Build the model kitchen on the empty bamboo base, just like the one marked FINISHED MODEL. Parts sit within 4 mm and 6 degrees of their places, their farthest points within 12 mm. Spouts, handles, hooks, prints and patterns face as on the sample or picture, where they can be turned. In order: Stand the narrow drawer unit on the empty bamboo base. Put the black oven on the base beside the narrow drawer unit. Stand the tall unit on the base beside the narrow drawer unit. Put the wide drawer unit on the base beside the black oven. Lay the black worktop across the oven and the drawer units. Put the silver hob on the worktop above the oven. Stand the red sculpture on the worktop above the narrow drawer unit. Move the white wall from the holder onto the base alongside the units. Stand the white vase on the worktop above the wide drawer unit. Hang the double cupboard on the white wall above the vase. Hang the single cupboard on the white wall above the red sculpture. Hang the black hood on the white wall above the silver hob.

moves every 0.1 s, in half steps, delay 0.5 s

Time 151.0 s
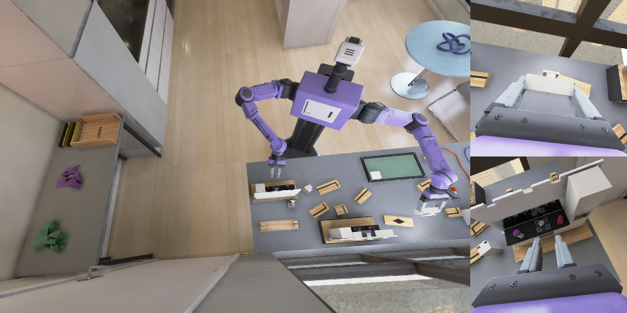C566 R530796337493578437401500511028e491720433 L735798282503576436400501496084e734761401

R372514570496500501500 L353472515
R374512566 L354474517
R380512565498500502500 L354474517
R400510553 L354472519500500500500
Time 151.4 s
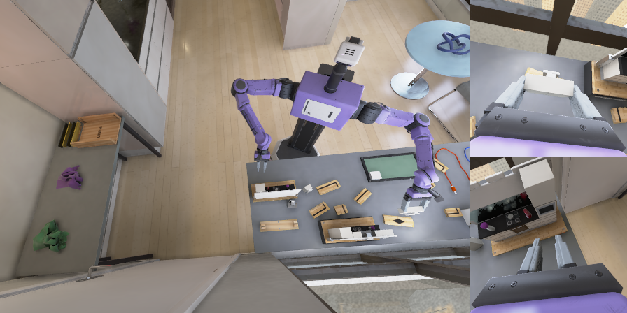C566 R509798349493577436401500511028e483726454 L712794283503576435400500496084e734759399

R426510541498500500500 L354472519
R452506526 L356474521
R472504514 L356474523
R485500508 L355474525
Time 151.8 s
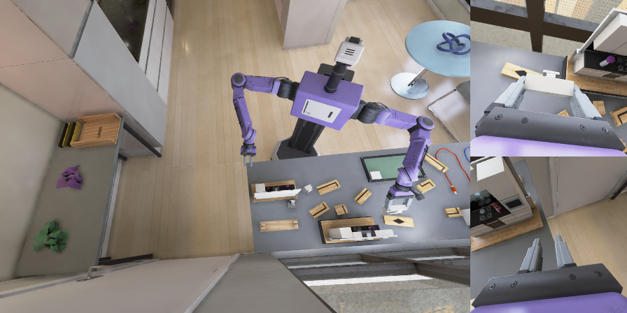C566 R489800359493575435401500511028e482734473 L688789285503576436400500495084e733755391

R494500503 L355474527
L357474529
L357472529500498500500
L357472531
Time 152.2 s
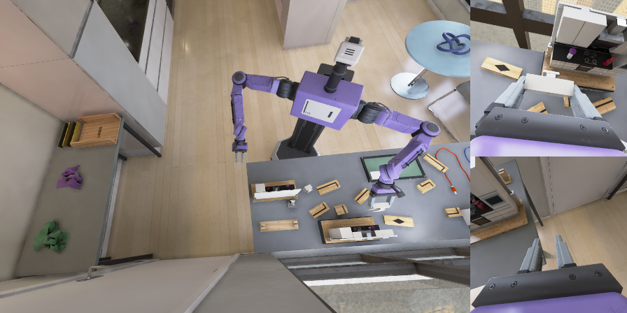C566 R477801366493575434401500511028e483741483 L665785288503576436400500495084e729747378

L356474533e385444424
L356474535500500502500e380450435
L356474537e376456445
L357474539
